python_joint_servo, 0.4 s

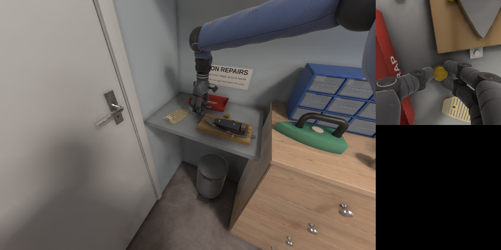R joints 120 2 -115 83 -70 32 12, 795 144 891, -1 0 -100, -93 37 0, 12, tips 0 -18 176, 15 18 178, -15 15 177. Torso joints 472. Base. Camera 140 24 1301, 75 22 -62, 28 -96 0
arm.servo_j([2.089, 0.037, -2.008, 1.454, -1.224, 0.562, 0.205])
arm.gripper.move(0.012)
arm.move_thumb(0.000, -0.018, 0.176)
arm.move_index(0.015, 0.018, 0.178)
arm.move_middle(-0.015, 0.015, 0.177)
torso.move(0.472)
base.move(0.000, 0.000, 0.000)

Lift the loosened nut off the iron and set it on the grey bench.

arm.servo_j([2.082, 0.040, -2.008, 1.462, -1.215, 0.549, 0.211])
arm.gripper.move(0.016)
arm.move_thumb(0.000, -0.021, 0.176)
arm.move_index(0.015, 0.020, 0.178)
arm.move_middle(-0.015, 0.017, 0.177)
base.move(0.000, 0.000, 0.001)
